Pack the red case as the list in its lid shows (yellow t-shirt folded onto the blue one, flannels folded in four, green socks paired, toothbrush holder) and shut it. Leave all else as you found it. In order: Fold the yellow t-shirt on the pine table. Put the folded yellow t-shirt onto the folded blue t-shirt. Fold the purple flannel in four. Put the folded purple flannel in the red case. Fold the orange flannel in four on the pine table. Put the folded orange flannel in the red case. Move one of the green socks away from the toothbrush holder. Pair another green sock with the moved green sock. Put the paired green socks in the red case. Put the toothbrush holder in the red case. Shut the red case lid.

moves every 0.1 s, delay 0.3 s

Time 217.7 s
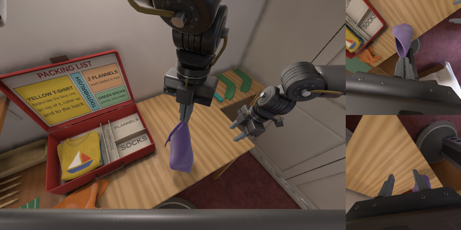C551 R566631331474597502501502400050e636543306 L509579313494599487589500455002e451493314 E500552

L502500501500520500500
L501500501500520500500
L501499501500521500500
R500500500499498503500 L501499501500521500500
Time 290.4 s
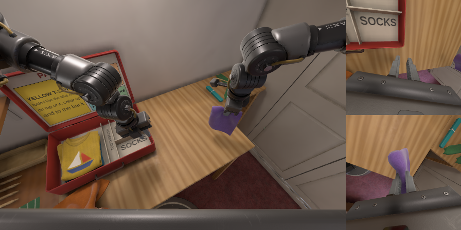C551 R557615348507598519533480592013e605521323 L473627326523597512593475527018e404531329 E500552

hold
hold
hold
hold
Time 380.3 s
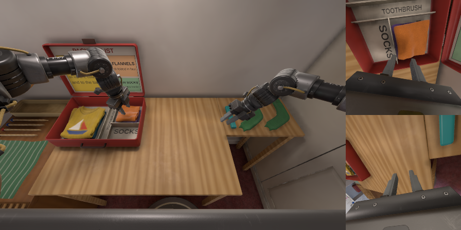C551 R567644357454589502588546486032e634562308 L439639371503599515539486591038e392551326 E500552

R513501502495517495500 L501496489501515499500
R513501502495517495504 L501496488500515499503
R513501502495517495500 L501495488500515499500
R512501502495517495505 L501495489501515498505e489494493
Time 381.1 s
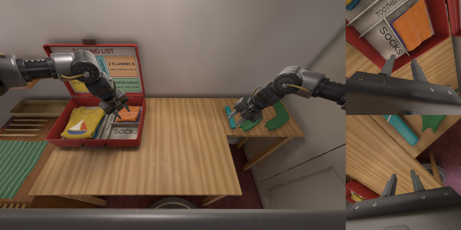C551 R578646359470595508573528438037e635562307 L440637362512598514573481565043e383549321 E500552

R510501502495517495500 L502495489501516499500
R510502502495517495503 L501495489501515499503
R510502502495517495500 L500495489500514499500
R509502502495518495500 L501495488501515499504
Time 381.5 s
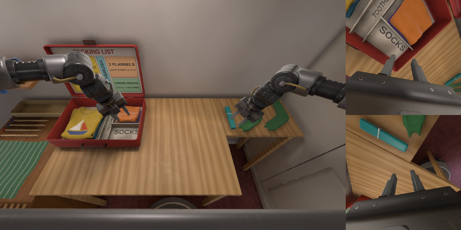C551 R583647360480598507557518420037e633562309 L440635357516598512586480548043e379548318 E500552

R509502503496518496500 L501496488501515499500
R509502503498518497500 L501496488501515499500
R509503502499517498500 L501495489500515499500
R509504502500518499500 L501495488500515499500
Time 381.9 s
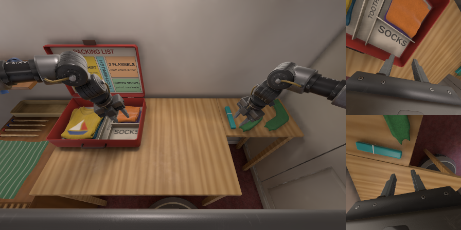C551 R586648361487599505535509407040e631562312 L441633352520598510594478528047e376547316 E500552

R509504502500518499500e501501500 L501495488501514499500
R509504502499518498503e500500501 L500496490501513499503e496494496
R508504503499518498500e498502502 L500497493500509499500
R507505503499518498500e498503501
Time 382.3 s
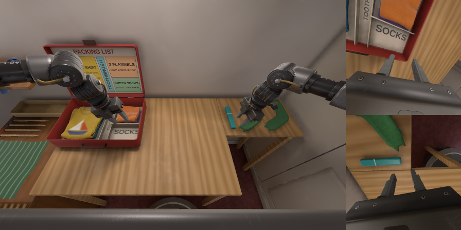C551 R590649362491599507510508401040e631563311 L441631347523597506597477507047e374546314 E500552

R508507503500518498500
R508507503500518498500
R507507503499518499500
R507507503499518499500
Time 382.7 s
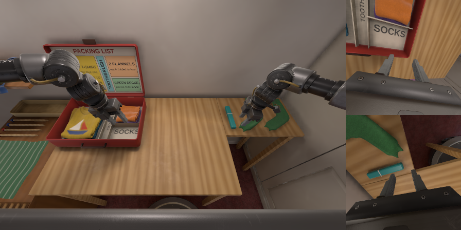C551 R594651363496600507484506402043e630563312 L441629346524597505597476499050e374544313 E500552

R507507503499518498500
R507507503500518498500
R506508503500518498500
R507508503499518498500
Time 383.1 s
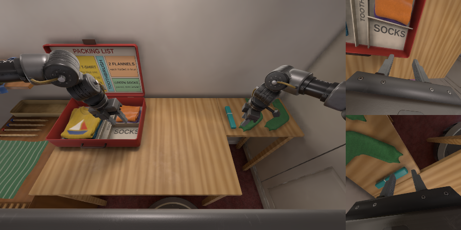C551 R597654364500600507459506409043e629566313 L441629346524597504597476500050e374544313 E500552

R506508503499518498500
R505508503500516499500e494500506
R503505502500510499500
hold
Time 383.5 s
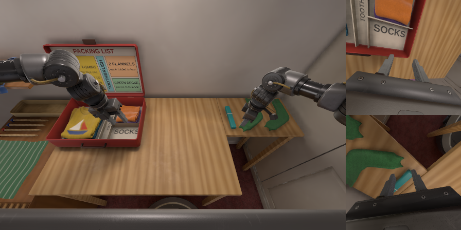C551 R599657366504600505436506423043e626568314 L441629346524597504597476500050e374544313 E500552

hold
R500500499500500500500
hold
R501502500
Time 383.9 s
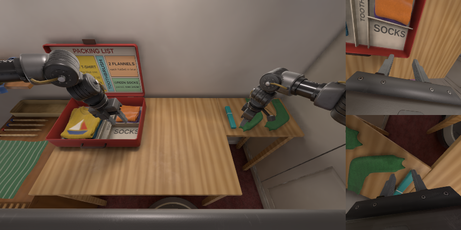C551 R600658366505600505430507429043e625568315 L441629346524597504597476500050e374544313 E500552

R504508500
R506514500500501500500
R508517499
R507517500500502500500
R506516499
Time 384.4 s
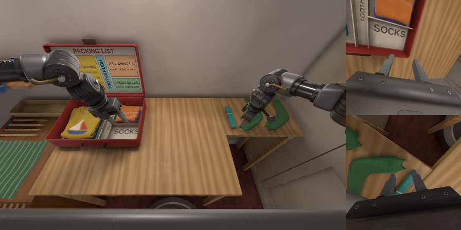C551 R602662366505600504429507430043e625569315 L441629346524597504597476500050e374544313 E500552

R505513500501501500500
R504511499501501500500
R503509500500502500500
R501508500
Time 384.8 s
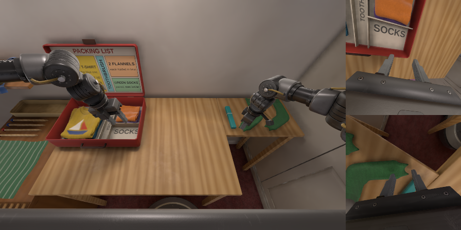C551 R604668366505600504428507431043e625573314 L441629346524597504597476500050e374544313 E500552

R500508500
R500506500
R500505500
R500504500
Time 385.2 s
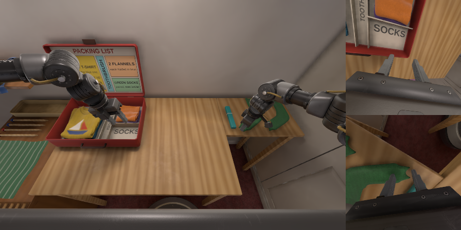C551 R605672366505600504427507432043e624575314 L441629346524597504597476500050e374544313 E500552

hold
R500501500
hold
hold
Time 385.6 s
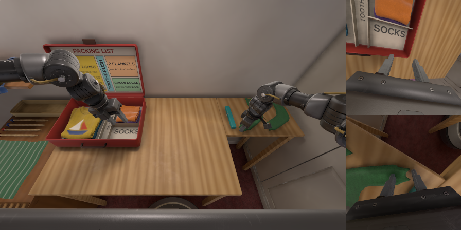C551 R605674366505600504427507432043e623576314 L441629346524597504597476500050e374544313 E500552

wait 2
R499500500
R499501500501500501500
R500501500501499501497
hold
R502501500500500499500
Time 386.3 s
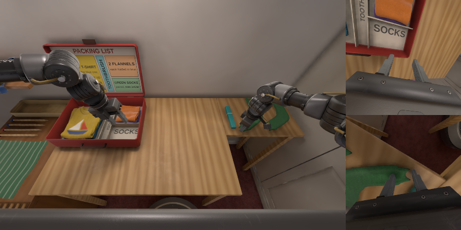C551 R605674366505600505427507432043e624576314 L441629346524597504597476500050e374544313 E500552

R503501501501500498494
R503501502502500498490
R503501503502500498500
R503501503502500498493
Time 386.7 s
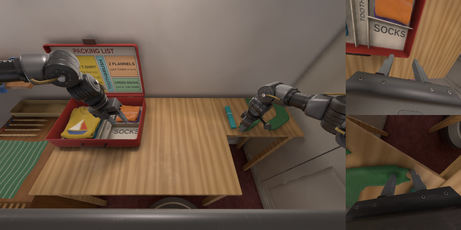C551 R605674366505600506427508432035e624576314 L441629346524597504597476500050e374544313 E500552

R503501503502500498500
R503501503502500498495
R503501503502500498500
R503500503501500499494
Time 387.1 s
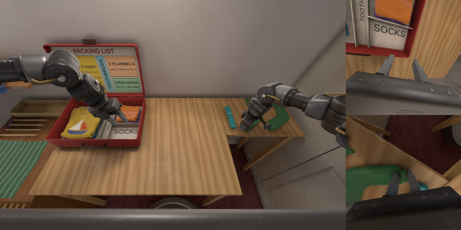C551 R606674367508599508427511432024e624576314 L441629346524597505597476500050e374544314 E500552

R503500502
R502500502499500501496
R502500502498500502500
R501499503497500503495
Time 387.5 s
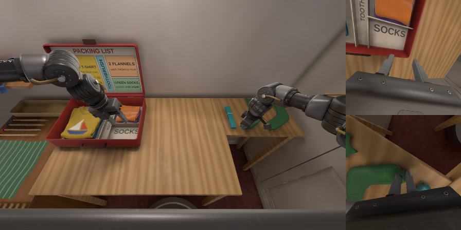C551 R607674368509599509428513432014e624576314 L441629346524597504597476500050e374544313 E500552

R502499502497500504495
R502499502497500504500
hold
hold
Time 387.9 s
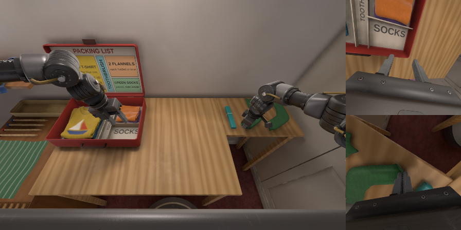C551 R608674369505600505427507432003e623576315 L441629346524597504597476500050e374544313 E500552

hold
hold
hold
hold
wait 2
